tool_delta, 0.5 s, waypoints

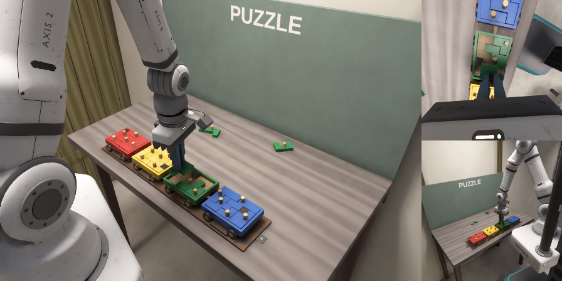R -96 497 604, 0 100 0, -46 0 -89, 8. Base. Camera 589, -2 58 81, 100 3 0

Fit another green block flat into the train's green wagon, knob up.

R501499506500500500492 B500500500
